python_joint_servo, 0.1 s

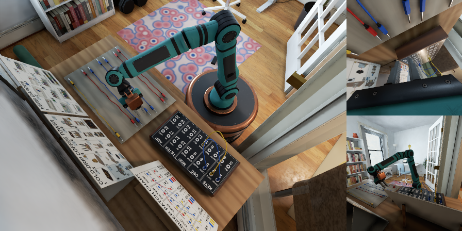R joints 34 14 99 41 93 -111, 670 -238 121, 9 73 -67, -94 28 18, 21. Base. Camera 1005 149 1113, -39 -23 -89, -60 79 6
arm.servo_j([0.600, 0.242, 1.727, 0.720, 1.620, -1.944])
arm.gripper.move(0.021)
base.move(0.000, 0.000, 0.000)

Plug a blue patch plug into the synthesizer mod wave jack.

arm.servo_j([0.637, 0.315, 1.718, 0.734, 1.640, -2.215])
